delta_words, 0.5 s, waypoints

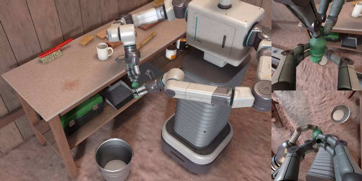R -13 855 974, 12 95 -30, -50 32 80, 2, tips 0 -8 144, 12 12 146, -12 10 146. L -4 914 955, -76 58 29, 47 19 86, 30, tips 0 25 145, 12 -22 146, -12 -23 146. Camera 1890, -1 69 72, 100 1 0

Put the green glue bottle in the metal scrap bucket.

R up 1 tipaway 0 close 2t500527482i500479489m500478489 L right 0 tipaway 0 open 13t500507500i500491500m500492500
